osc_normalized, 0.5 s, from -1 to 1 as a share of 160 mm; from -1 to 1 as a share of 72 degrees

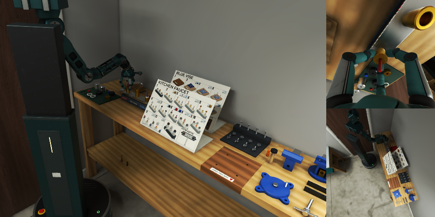R 399 -367 97, 0 0 -100, -79 61 0, 30, tips 0 -23 151, 19 11 151, -21 12 152. Base. Camera -1285 -526 791, 89 -6 -45, -4 -100 5

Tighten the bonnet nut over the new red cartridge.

[-0.003, 0.002, -0.002, 0.000, 0.002, 0.492, 0.55, 0.000, -0.069, 0.026, 0.087, 0.046, 0.040, -0.096, 0.059, 0.044, 0.000, 0.000, 0.000]
